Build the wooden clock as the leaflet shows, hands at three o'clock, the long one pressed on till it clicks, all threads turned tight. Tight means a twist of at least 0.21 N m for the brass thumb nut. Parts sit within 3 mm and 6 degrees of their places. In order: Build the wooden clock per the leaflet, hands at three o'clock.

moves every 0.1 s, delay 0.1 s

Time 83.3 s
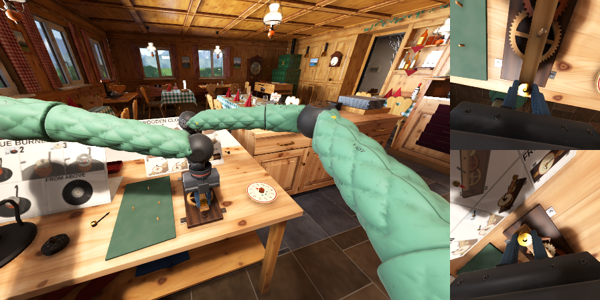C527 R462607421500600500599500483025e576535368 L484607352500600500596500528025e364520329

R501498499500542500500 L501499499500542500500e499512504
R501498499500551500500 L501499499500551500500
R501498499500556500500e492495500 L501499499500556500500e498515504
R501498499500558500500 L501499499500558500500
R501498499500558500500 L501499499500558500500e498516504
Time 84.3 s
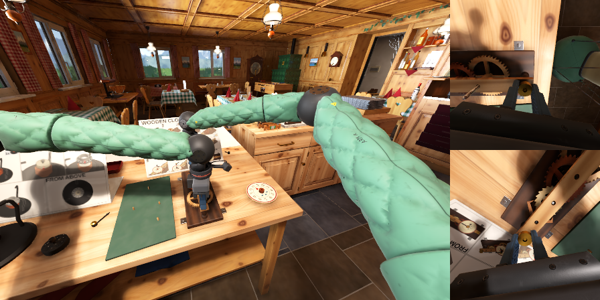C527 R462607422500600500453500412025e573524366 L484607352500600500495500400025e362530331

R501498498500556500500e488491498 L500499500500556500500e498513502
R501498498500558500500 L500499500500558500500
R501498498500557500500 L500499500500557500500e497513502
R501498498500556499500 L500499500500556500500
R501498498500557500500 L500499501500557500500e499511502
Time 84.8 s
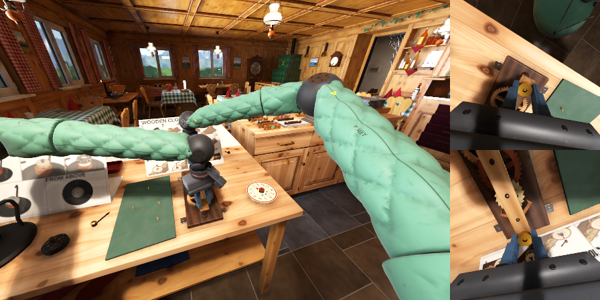C527 R462607422500600500400500496025e570516363 L484607352500600500412500453025e361535331

R501498498500557500500 L501499501500557500500
R501498498500557500500e482488496 L501499501500557500500e499511502
R500498498500557500500 L501499501500557500500
R500498498500556500500 L501499501500556500500e499512502
R500498498500557500500 L501499501500557500500
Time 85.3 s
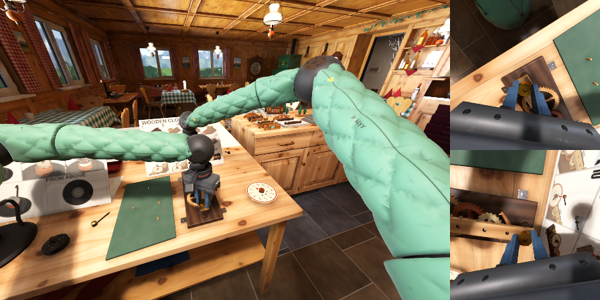C527 R463607422500600500446500584025e564506360 L484607352500600500415500553025e361539332

R500498498500549500500 L501499500500550499500e500510501
R500498499500540500500 L501499500500541499500
R500498499500526500500 L502498500500526500500
R500498499500511500500 L502498500500511500500
hold
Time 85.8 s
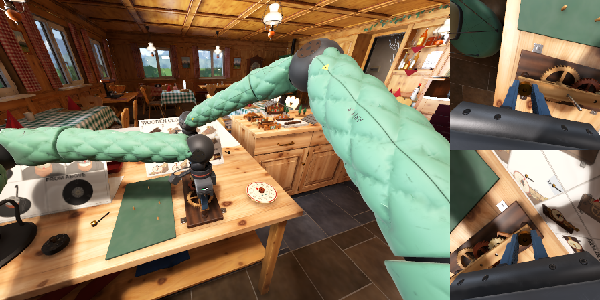C527 R463607422500600500514500599025e558498356 L484607352500600500471500596025e361542332

hold
R501498499500500500500 L501499499500500500500
hold
hold
hold
R501498499500500500500
hold
hold
hold
R501498499500500500511 L501499499500500500511
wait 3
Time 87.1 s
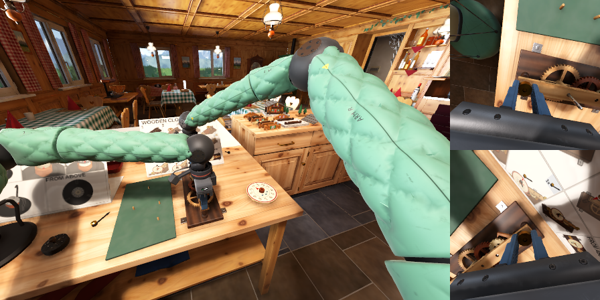C527 R463607422500600500515500599035e558498356 L484607352500600500472500596026e361542332

R501499499500499500500 L501498499500499500500
R501499499500486500500 L501498500500486500500
R501498499500470500500 L502498500500470500500
R501498499500456500500 L502499500500457500500e500498500
R501499499500448500500 L502499500501448500500
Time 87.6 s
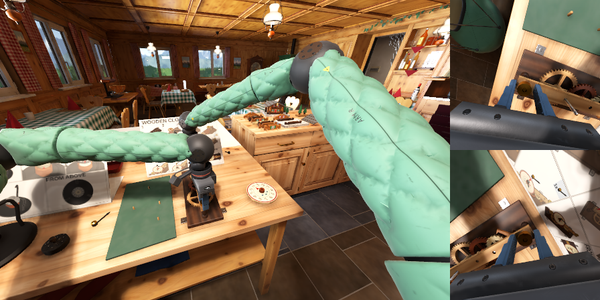C527 R463607422500600500495500600036e560500357 L484607352500600500453500588036e361542332

R501499499500444500500 L501498499501444500500e499496499
R500498499500443500500 L501499498500443500500
R500499499500444500500 L501499499500443500500e501496500
R501499499500443500500 L501499499500443500500
R501498499500442500500e504525509 L501498499500443500500e502495500
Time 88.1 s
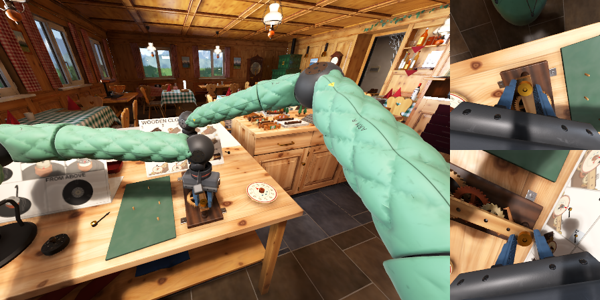C527 R462607422500600500413500550036e567511361 L484607352500600500400500509036e361539332

R501498499500444500500 L501498499499444500500
R501498499500443500500 L501498499500442500500e501495500
R501500499500444501500 L501499499500443501500
R501499499500444501500e501522507 L501499499500444501500e503494501
R501499499500443500500 L501499499500443500500
